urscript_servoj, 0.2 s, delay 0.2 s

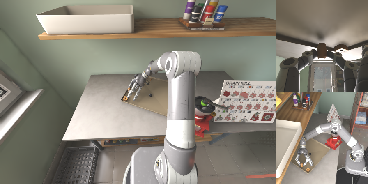R joints 5 38 8 91 23 76 131, 633 199 882, -9 69 -72, -99 -10 4, 21, tips 0 -24 175, 30 113 167, 0 20 177, -30 113 167. Torso joints 635. Base. Camera 20 153 1503, 68 -3 -73, -4 -100 0
servoj([0.0946, 0.6707, 0.1474, 1.5955, 0.3947, 1.3236, 2.2797])
rq_move(220)
set_thumb([0.000, -0.024, 0.175])
set_index([0.030, 0.113, 0.167])
set_middle([0.000, 0.020, 0.177])
set_ring([-0.030, 0.113, 0.167])
set_torso([0.635])
set_base([0.000, 0.000, 0.0000])

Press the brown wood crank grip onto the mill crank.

servoj([0.1835, 0.5141, 0.1426, 1.7185, 0.3789, 1.3598, 2.2629])
rq_move(244)
set_thumb([0.000, -0.002, 0.166])
set_index([0.030, 0.100, 0.174])
set_middle([0.000, -0.013, 0.161])
set_ring([-0.030, 0.099, 0.175])
